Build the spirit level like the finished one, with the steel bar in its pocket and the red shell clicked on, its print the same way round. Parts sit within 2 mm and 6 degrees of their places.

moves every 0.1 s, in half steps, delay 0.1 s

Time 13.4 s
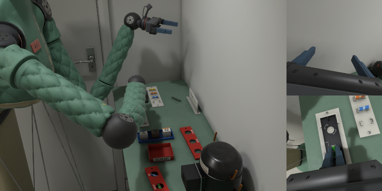C530 R477748647493588548599499516010e469677498 L528659686595511470470497405110e410752663

hold
hold
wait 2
R496486501
R499474504
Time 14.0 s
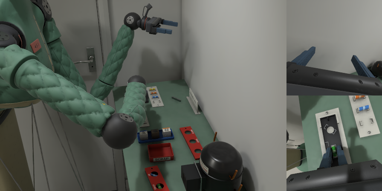C530 R477748647493588548599499516018e469676498 L528659687595511470470497405110e410752663

R513458519e519478518
R529450540500500500536e531472541
R550460569e538480566
R564478590
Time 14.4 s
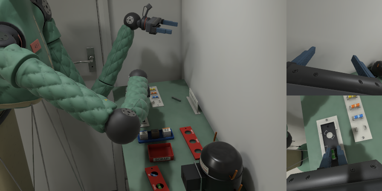C530 R480741651493588548599499516018e473672502 L528659686595511470470497405110e411752663

R568490592
R563494587500500500500
R553498573
R542500559
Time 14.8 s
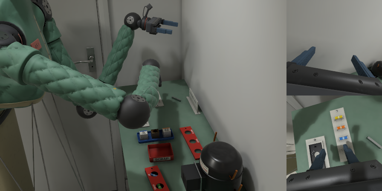C530 R495738670492588547599500517054e481671521 L528659687595511470470497405110e411752663

R523504531
R507506507
hold
hold
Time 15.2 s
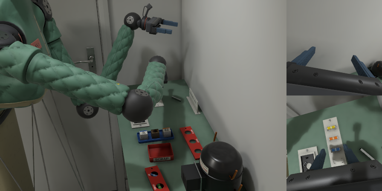C530 R501740678492588547599500517054e482672530 L528659687595511470470497405110e410752663

R498498500
hold
R498500500500500500490
R497518504
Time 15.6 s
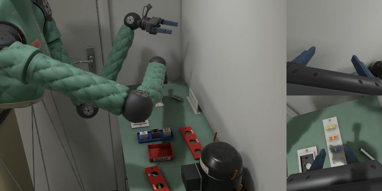C530 R501740678492588548599500516054e482673530 L528659687595511470470497405110e410752663

R497536507
R497538507
R499526504
R498514502
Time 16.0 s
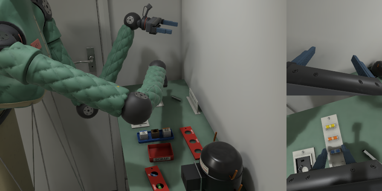C530 R501747680492588548599500516044e481677532 L528659687595511470470497405110e410752663

hold
hold
R496498499500500500484
hold
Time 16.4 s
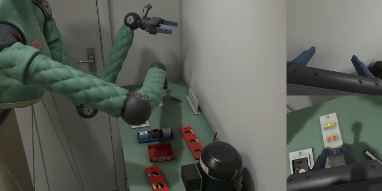C530 R501748680492588548599500516044e481677532 L528659687595511470470497405110e410752663

hold
R498496498
hold
R498496498500500500493
hold
R498496500500500500504
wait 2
R496498497
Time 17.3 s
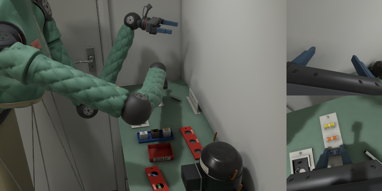C530 R501748680492588547599500516033e481677533 L528659687595511470470497405110e410752663

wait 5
R498496498
R499496496
hold
hold
R498486498e504492503
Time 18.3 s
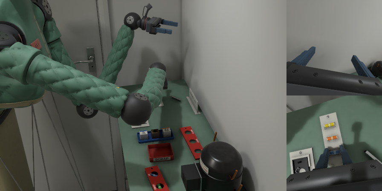C530 R501748680492588548599500516033e481677532 L528659687595511470470497405110e410752663

R494474497500502500500e506486499
R482458488498512498500
R465452479495524495500e499488475
R451462470493542493500e488512469
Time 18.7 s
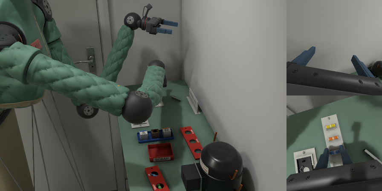C530 R499744679494588547599500512033e482674530 L528659687595511470470497405110e411753663

R436480463492556490500e481532472
R435494459494562489500e478544477
R438498462498562489500e476548487
R443504467502554488500
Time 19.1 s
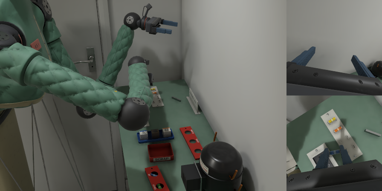C530 R487739672517590541597493475033e479679524 L528659687595510470470497405110e411752663

R447510469502546488500
R460520476502530492500
R474522485501516496500
R487514493
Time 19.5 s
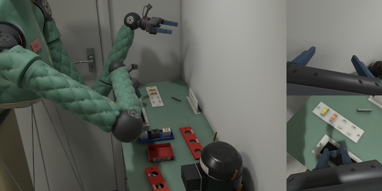C530 R477741665536587533582487445033e473690523 L528659687595511470470497405110e411752663

R496504497500502500500
hold
R498498500
hold
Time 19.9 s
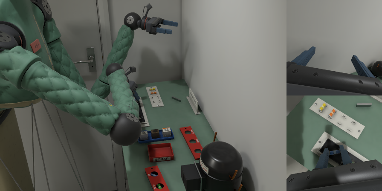C530 R475744665538587532581486442033e472692523 L528659687595511470470497405110e411752663

hold
R498502500
R498508500
R498508500
R498506500
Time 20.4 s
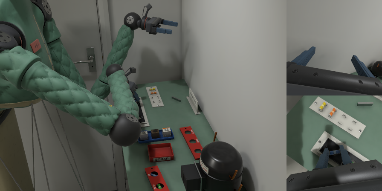C530 R475745665538587532581486442033e471693523 L528659687595511470470497405110e411752663

R496502501502500502500
R494500501503500505500
R496500499507500507500
R496502499510500512500
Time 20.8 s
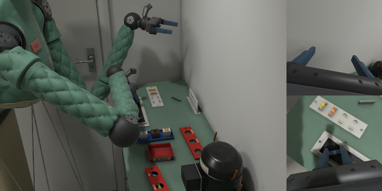C530 R475746665535587534581490442033e470694522 L528659687595511470470497405110e411752663

R498502498510500514500
R498502498508500512500
R500500500505500505500
hold
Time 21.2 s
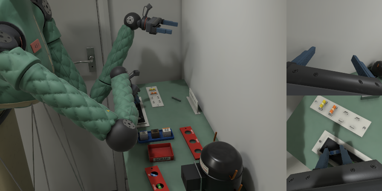C530 R475747665528588539581500442033e468695519 L528659687595511470470497405110e411752663

R498498500
hold
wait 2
R498498500500500500510
R498496500500500500508
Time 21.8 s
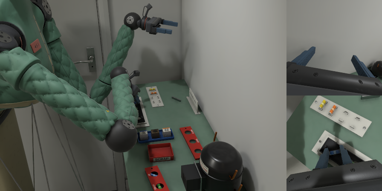C530 R475747665528588539581500442033e468696518 L528659687595511470470497405110e411752663

hold
hold
hold
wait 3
R498488500e506488499
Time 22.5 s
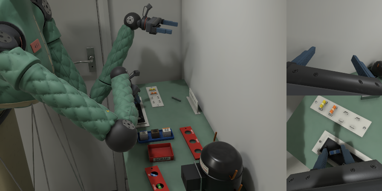C530 R475747665528588539581500442041e468696518 L528659687595511470470497405110e411752663

R500476502500498500500
R509464516498492500500
R520460534498482502513
R534466557498464502500
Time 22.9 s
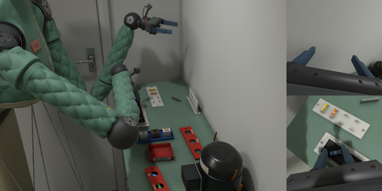C530 R477742667526588540584500445041e472690521 L528659687595511470470497405110e410752663

R543480573496448501500
R547490576498442502500
R545492574500440502500
R543494571504444501500
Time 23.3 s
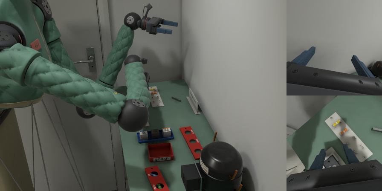C530 R487738682509589545598500480054e481678535 L528659687595511470470497405110e410752663

R541494571506450499500
R537498562506462499500
R531498551504476499500
R515504527502488498500
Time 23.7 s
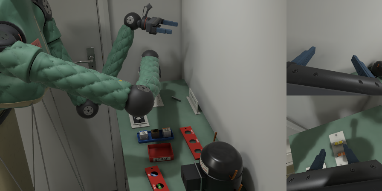C530 R496738697493588548599501513054e484675548 L528659687595511470470497405110e410752663

R503506507
hold
hold
hold
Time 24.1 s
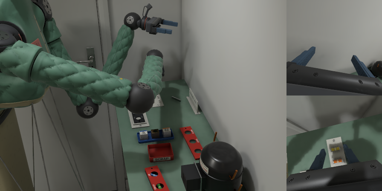C530 R497740700492587548599500517054e484676549 L528659687595511470470497405110e410752663

hold
R497520506500500500490
R496538509
R497538507
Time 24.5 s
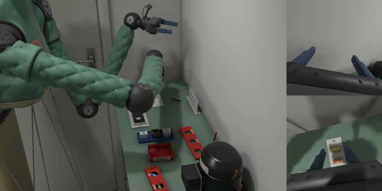C530 R497741700492587548599500517054e483677550 L528659687595511470470497405110e410752663

R497526504
R498512502
hold
hold
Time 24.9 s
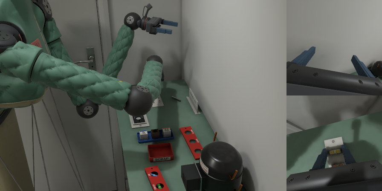C530 R497748702492587548599500517044e482681552 L528659687595511470470497405110e410752663

R498496498500500500484
hold
hold
hold
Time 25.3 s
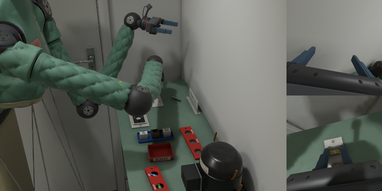C530 R497748702491587548599500517033e482681552 L528659687595511470470497405110e410752663

hold
R496496497500500500493
hold
R498498498500500500504
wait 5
R498486500
R497472495
R493454474500500498500e511472476
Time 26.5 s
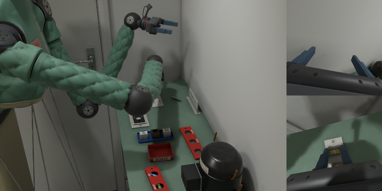C530 R497747702491587548599501517033e482680552 L528659687595511470470497405110e410752663

R486444446e510468447
R476452412501500496500
R469470386501500494500
R468482372502500492500
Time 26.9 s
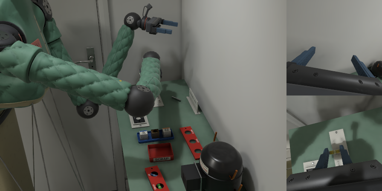C530 R494738687494588548599498516033e484674540 L528659687595511470470497405110e411752663

R465490373501500494500
R466498371501500494500
R466502371502498492500e457490376
R466506377502498492500e452488381
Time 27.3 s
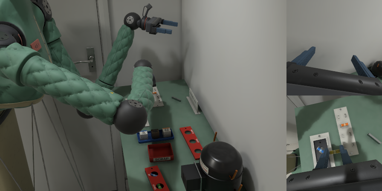C530 R486736656500587550598491516033e475672505 L528659687595511470470497405110e411752663

R469510386499500494500e447492392
R474516401e450496411
R479520419500500498500e455498426
R486526446500500498500
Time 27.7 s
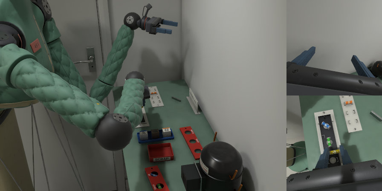C530 R481739636503587550598488516033e466670488 L528659686595511470470497405110e410752663

R490528468
R494518487
hold
hold
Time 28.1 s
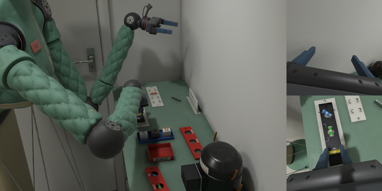C530 R479744630503587550598487516033e461672480 L528659686595511470470497405110e411752663

hold
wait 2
R499498504
R499498506
hold
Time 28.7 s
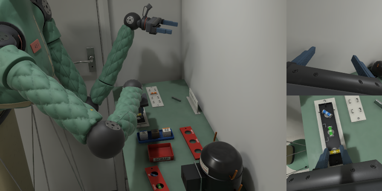C530 R480744630503587550598487516033e461672481 L528659686595511470470497405110e411752663

hold
hold
R498502502
R498508502
R498510502
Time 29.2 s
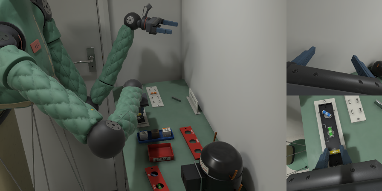C530 R480744630503587550598487516033e461672481 L528659686595511470470497405110e411752663

R497506504
R493502503
R492502500499500504500
R494502501498500510500
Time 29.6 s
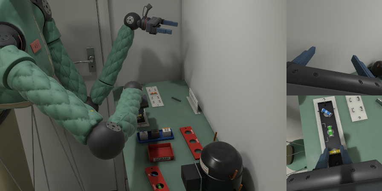C530 R479746630503587550598487516033e460673481 L528659686595511470470497405110e411752663

R496502501497500516500
R498504502497500516500
R500504502497500514500
R500500502498500510500
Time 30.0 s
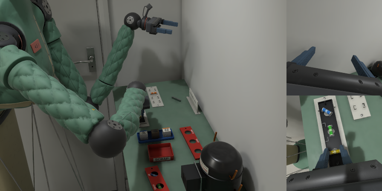C530 R479747630495587549599496516033e462672482 L528659686595511470470497405110e411752663

hold
hold
R498498502
R498498502500500500510
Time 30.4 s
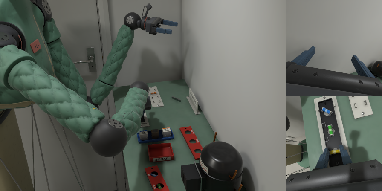C530 R479747630491587548599501516033e462672483 L528659686595511470470497405110e411752663

R498498502500500500508
hold
hold
hold
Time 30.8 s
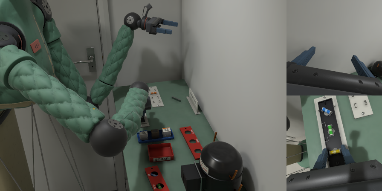C530 R479747630491587548599501516041e462672483 L528659686595511470470497405110e411752663

hold
R498488502e507490505
R501474504
R519460520498506500500
R538454538496516501539
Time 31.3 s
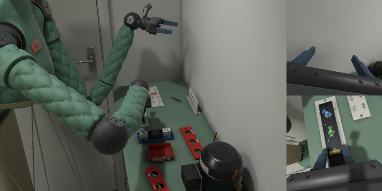C530 R480744631492587548599501516041e463670483 L528659686595511470470497405110e411752663

R564462559492532500500
R585474577489548502500
R595486587489558502500
R595494587492564500500e544514608
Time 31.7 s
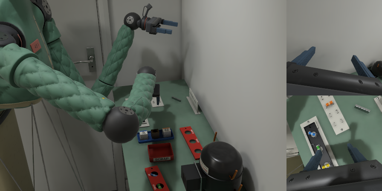C530 R496737644503590543599503488080e471669496 L528659686595511470470497405110e411752663

R595498587494568497500e539518613
R592500583497564495500e530524610
R583504575501552496500e521526602
R573508565503540496500e515522590
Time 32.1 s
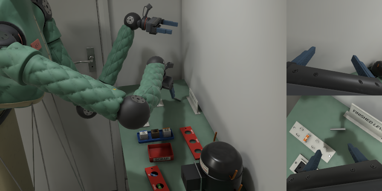C530 R516737663522592534583501444080e480672519 L528659687595511470470497405110e410752663

R558516550501528496500
R542520537501518496500
R521512516
R504502503
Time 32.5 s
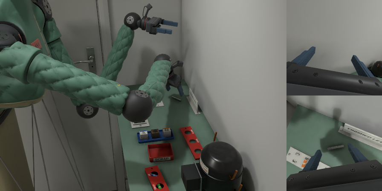C530 R528741673529591530571500430080e482676535 L528659687595511470470497405110e410752663

hold
hold
hold
hold
R498498498
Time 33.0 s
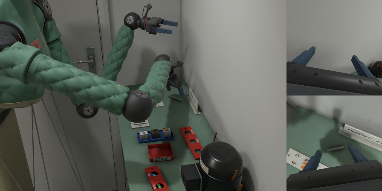C530 R528741673529591530572500430080e482676535 L528659687595511470470497405110e410752663

R499498496
hold
hold
hold
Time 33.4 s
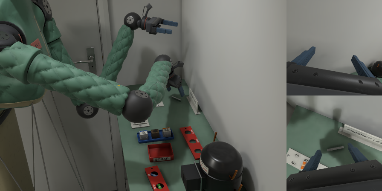C530 R528741673529591530572500430080e482676535 L528659687595511470470497405110e410752663

R500518502500502500490
R503538505
R504540503
R502526500
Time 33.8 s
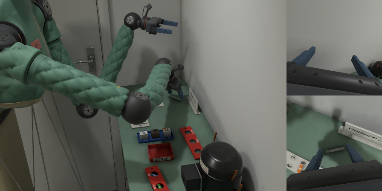C530 R529748673529591530571500430070e481679536 L528659687595511470470497405110e410752663

R500512500
hold
hold
R496496499500500500482
hold
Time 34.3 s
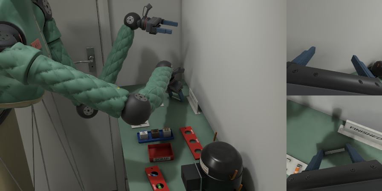C530 R530750674530591530571500430070e481680537 L528659687595511470470497405110e410752663

hold
hold
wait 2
R498486498500500500490
R496474497
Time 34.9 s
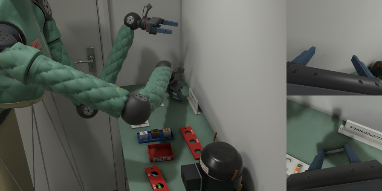C530 R529750674530591530571500430059e481680537 L528659687595511470470497405110e410752663

R481454490501504496500
R459442478501510494500
R428448462500520490500
R404466449499530485500e488510459
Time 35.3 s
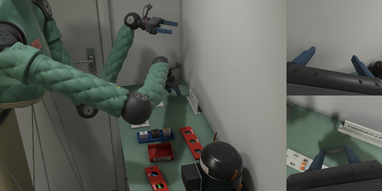C530 R525741672533590529568499427059e481678533 L528659687595511470470497405110e410752663

R389480444502536480500
R389488444504538478500
R385498441505542476500
R387502444505540476500e472550488
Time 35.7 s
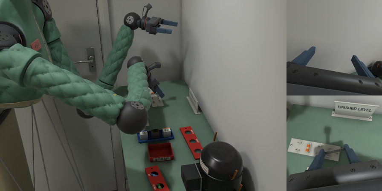C530 R501736659553583519544492411059e475686523 L528659687595511470470497405110e410752663

R392508447505534476500e487526495
R405510453506528481500e518472512
R424520461505520487500e542430526
R441528468502512492500e544420535
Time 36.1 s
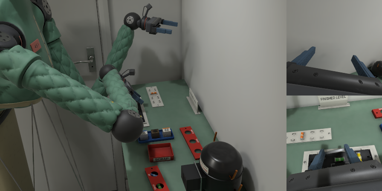C530 R481738649567573509523491403059e475687524 L528659687595511470470497405110e411752663

R463528481e528448526
R485518491e512476512
R496506497500502500500
hold
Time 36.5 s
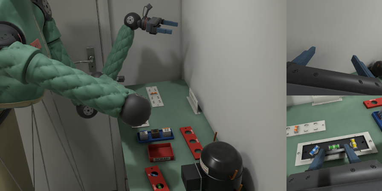C530 R473743645570571506517491402059e481676529 L528659687595511470470497405110e411752663

hold
R498504500
R498508500e502496500
R498510500e504492503
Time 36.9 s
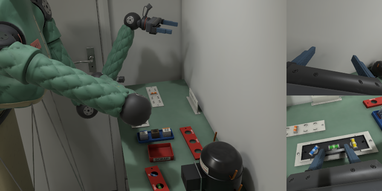C530 R473744645571571506516491402059e481676530 L528659687595511470470497405110e411752663

R498506500e504490503
R496502501e505488505
R495500503502500502500e509480508
R496500501509502508500e509472496
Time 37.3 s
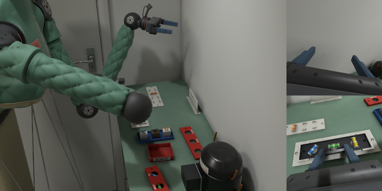C530 R473746645571570506516491402059e482675532 L528659687595511470470497405110e411752663

R496502499513502515500
R496502499509502526500e497488463
R496502497501500535500
R498504500495500538500
